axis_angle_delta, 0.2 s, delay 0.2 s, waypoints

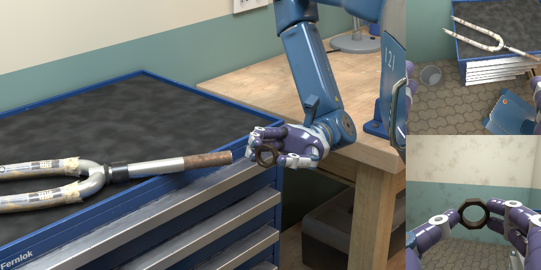R 317 -139 1038, 56 80 21, 80 -59 11, 29, tips 0 -23 144, 12 23 146, -12 23 145. L 571 194 1416, 35 -58 -74, -83 -56 4, 126, tips 0 75 145, 12 -74 147, -12 -74 147. Camera 400 717 1474, 2 -91 -42, -100 -2 -2

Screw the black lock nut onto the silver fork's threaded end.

right position: 0.6 -7.6 -6.3; rotation: -0.47 0.00 -0.88 32.1; gripper: 1.5; thumb: 0.0 1.3 -0.4; index: 0.0 -1.3 -0.4; middle: 0.0 -0.7 -0.2
left position: 0.0 0.1 0.0; rotation: -0.18 -0.77 0.61 0.4
